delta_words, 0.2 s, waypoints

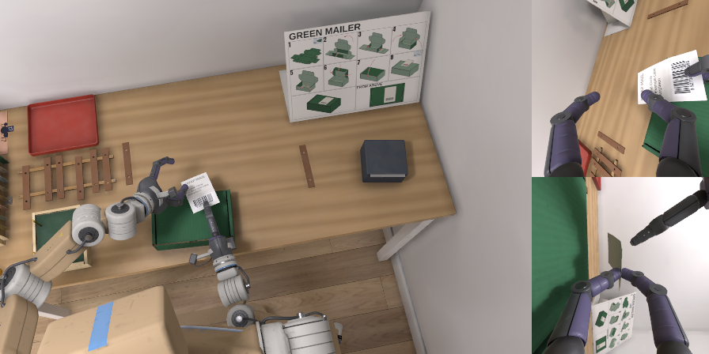R -156 1300 395, -33 0 95, 0 -100 -1, 0, tips 0 -6 145, 0 6 146. L -231 1248 465, 39 61 69, 41 56 -72, 61, tips 0 39 146, 0 -38 147. Base. Camera 1438, 0 94 35, 100 0 0

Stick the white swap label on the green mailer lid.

R left 34 down 1 near 2 ccw 1 open 1t500512494i500482490 L left 1 open 1t500500500i500500500
